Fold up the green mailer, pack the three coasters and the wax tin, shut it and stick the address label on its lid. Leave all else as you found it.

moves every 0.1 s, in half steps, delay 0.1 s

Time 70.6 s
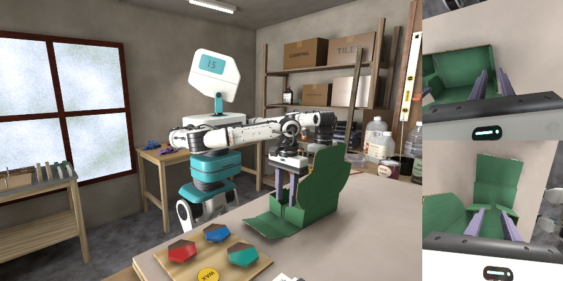C513 R563600433500600500445500584045e489543441 L605597460500600501584499554029e604541534

L492522493e498510496
L502526499
L502528499
L502530499
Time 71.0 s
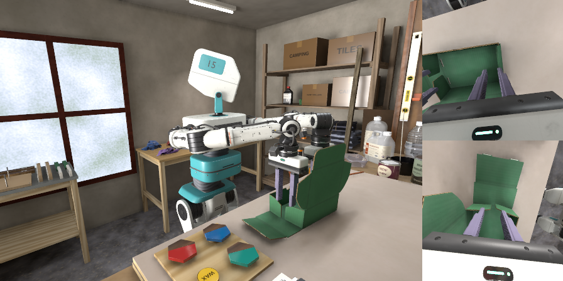C513 R562600433500600500445500584045e489543441 L601599458500600500584499554029e602541532

L502528499
L502508499
L502488499
L502484499
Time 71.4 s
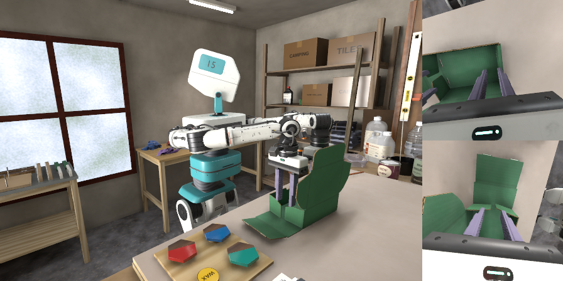C513 R562600433500600500445500584045e489543441 L601599458501600501584498554029e602542531

hold
hold
hold
R495488494503508501460 L486504489492500511471
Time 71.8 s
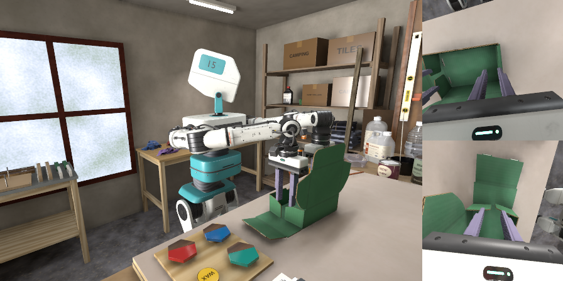C513 R562600433500600500445500584045e489543441 L601597458500600501584499554029e601541531

R485466487506518499460 L472510480486500522500
R476466483507526496460 L472532483484500526500
R468482480508532498465e467490492 L476558487484500526500
R464494477511534499500 L481576489485500528500
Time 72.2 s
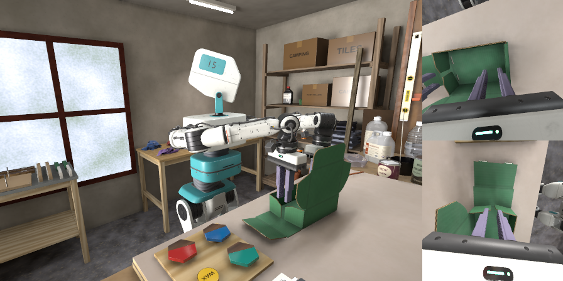C513 R559595431501600503455498589013e486542441 L597600455488599493583514553018e606545534

R467496478510536497500 L484580490484500526500e533558531
R467496478510536497500 L490562494489500514500
R465496479510534497500 L496540500
R464500477509536500500 L500518500
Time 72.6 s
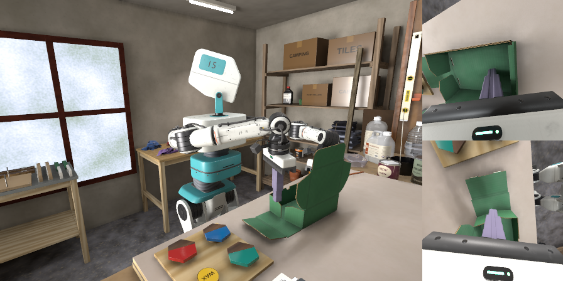C513 R552594426504599510480491598000e478542438 L594615453472594482579533551000e612556540

R464504477509536500500 L500516500
R465506475510534497500 L500516500503500501500
R465510475510534497500
R464514476510536497500
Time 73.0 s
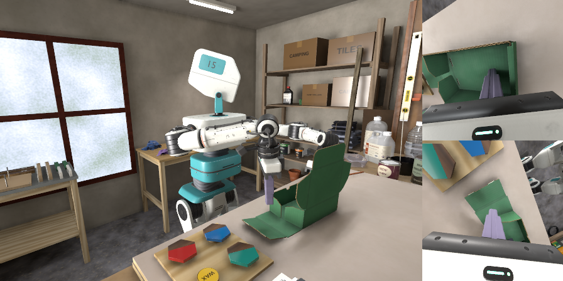C513 R545594422508599514504485599000e469544436 L594616453471594481579534551000e612557540

R464518476511536499500
R463520474511534499500
R463520474510534497500
R463520474508536498500e452510501
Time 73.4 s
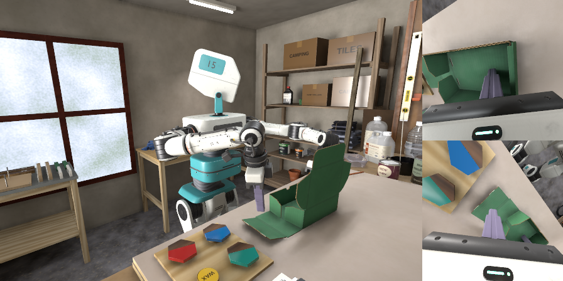C513 R536597416515597519532477592000e460547435 L594616453471594482579534551000e612557540

R464520476509536500500e457506503
R467522478511534499500e462510503
R472526478510534497500e462512505
R481534485510534497500
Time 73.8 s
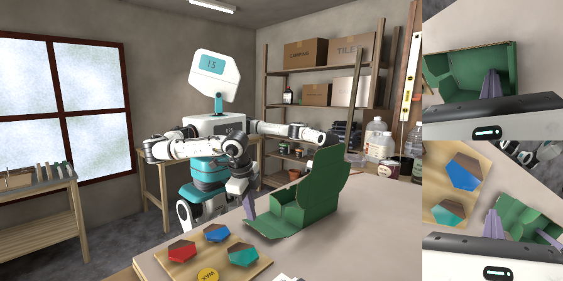C513 R528601411522595521555470578000e451550435 L594616453471594482579534551000e612557540

R489544492510536497500
R502556499510536497500
R508560503508532498500
R508540503504520500500
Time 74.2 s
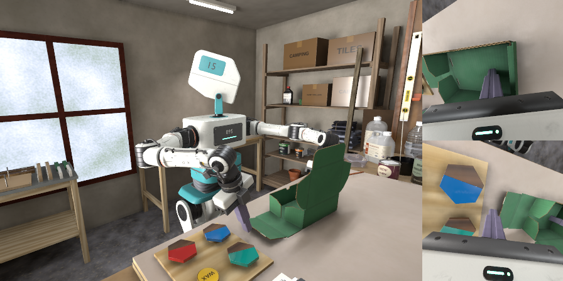C513 R525611409529593521573464558000e444554436 L594616453471594482579534551000e612558540

hold
R502502499
hold
R504502500502500499500
R518502509506500490500
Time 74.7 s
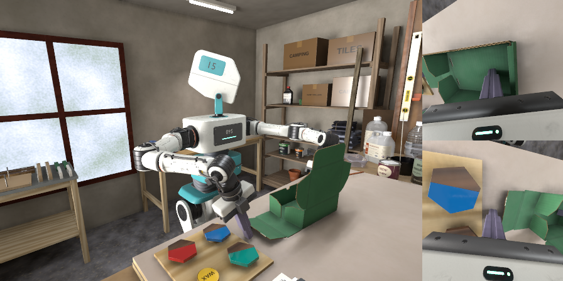C513 R526616409531593520578463550000e442556437 L594616453471594482579534551000e612558540

R533500517513500480500
R536490520515500477500
R536476518515500477500
R543466524515500475500
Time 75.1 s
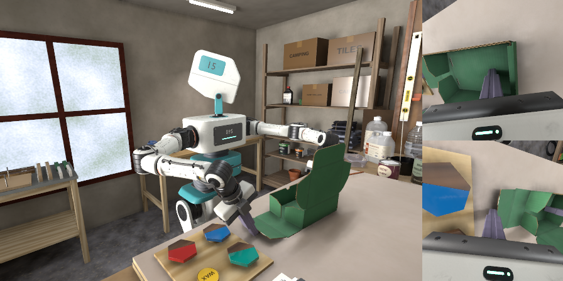C513 R532614413544585528572448546000e442558437 L594616453471594482579534551000e612558540

R544470525514500478515
R540480523509500487500
R537492522505500496530
R535492521
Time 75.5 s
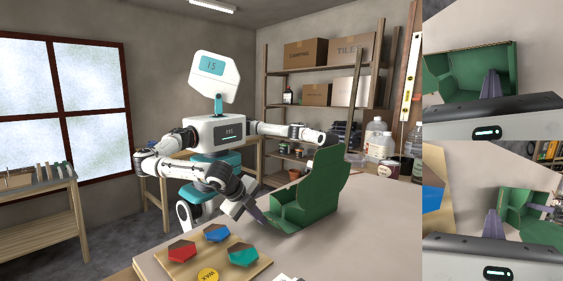C513 R541608418554577535565436541000e442560437 L594616453471594482579534551000e612558540

R534490519
R524494513
hold
hold
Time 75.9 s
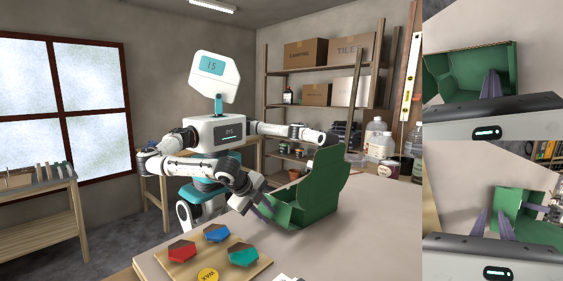C513 R546606422554576535565436541030e445560436 L594616453471594482579534551000e612558540

hold
hold
hold
R497478499e496482500
R495452498
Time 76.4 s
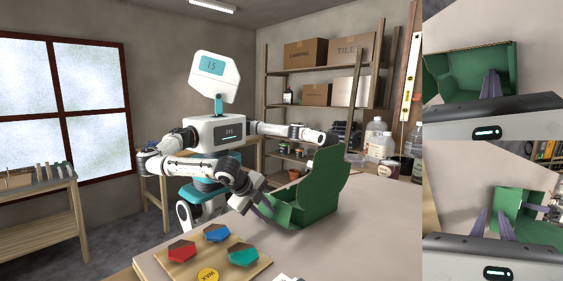C513 R545606422554576535565435541030e445560436 L594616453471594482579534551000e612558540

R504438503
R514446506496500502522
R523472511491500513500
R526500512485500525500
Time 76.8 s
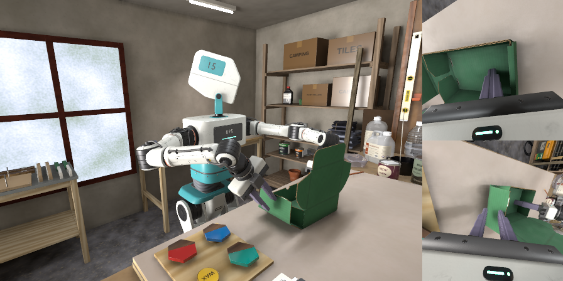C513 R547594423553578533566438542030e446555436 L594616453471594482579534551000e612558540

R520518510482500531500
R514528506482500531500
R508536503482500531500
R504540500480500532500
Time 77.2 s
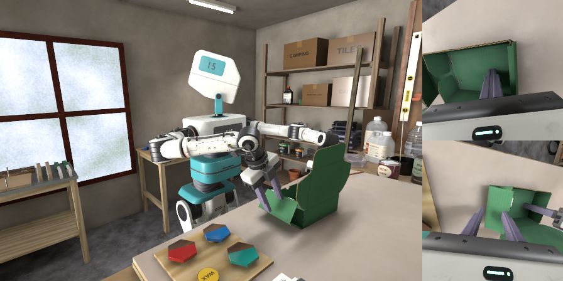C513 R550598425534592522577460549052e457549435 L594616453471594482579534551000e612558540

R502542499480500532500
R503538501481500529513e556480506
R512526505488500521500
R518510509493500512500
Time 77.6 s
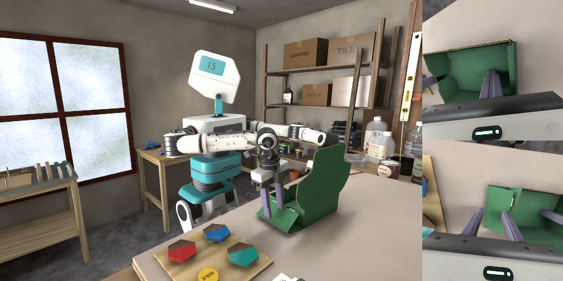C513 R551605426512599508583485553052e468545436 L594616453471594482579534551000e612558540

R515506508496498506500
R511504504497498504500
R509506505499500503500
R508504503
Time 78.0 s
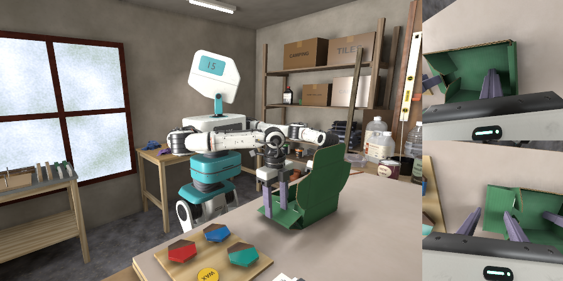C513 R553606427507600504584491554064e474544437 L594616453471594482579534551000e612558540

hold
hold
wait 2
R505510502511498486500
R508512503518498473497
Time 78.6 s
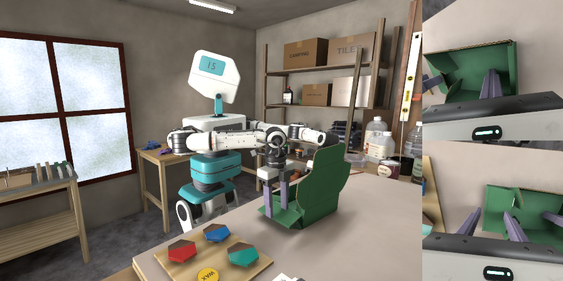C513 R554606427507600504584492554064e475544438 L594616453471594482579534551000e612558540

R507510501522500467500
R507504501521500465492
R504500498520500468500
R502494499520500468496
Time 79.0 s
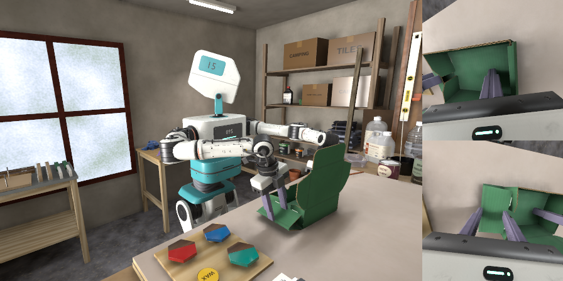C513 R555607428528594519579466551056e464551435 L594616453471594482579534551000e612558540

R505490502519500471500e452524501
R509488505516500474496
R512486505514500480500
R515484508512500483495 L497516499
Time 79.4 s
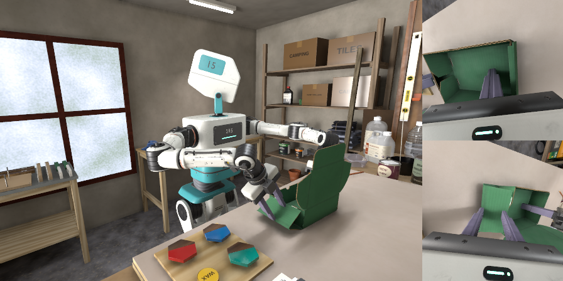C513 R554605427548583530569444545050e453556435 L594616453472594482579534551000e612557540

R518484509508500489500
R519488511
hold
R512504505
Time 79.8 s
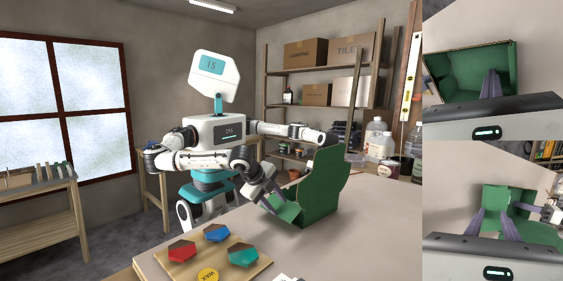C513 R556601428554577535565436541045e452557435 L594616453472594482579534551000e612557540

hold
hold
R503494501501500497520
R495484498501500497535
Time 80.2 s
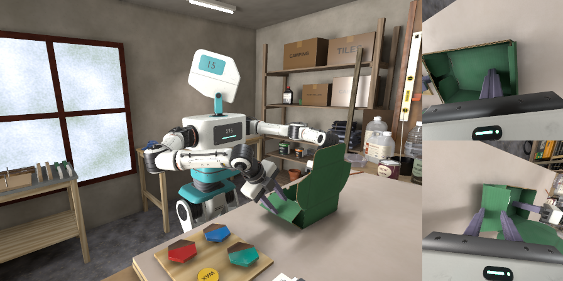C513 R556600428553577535565436541045e452557435 L594616453472594482579534551000e612557540

R488480493
R485484487500500500500
R484496486497500504500
R483506488496500506500
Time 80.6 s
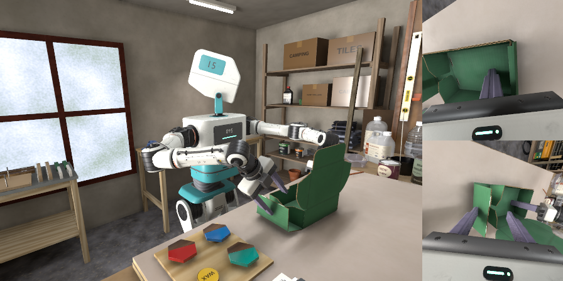C513 R554596427554577534565436541080e450556435 L594616453471594482579534551000e612557540

R489506492498500505500
hold
R501502497
hold
R499506498499500503480
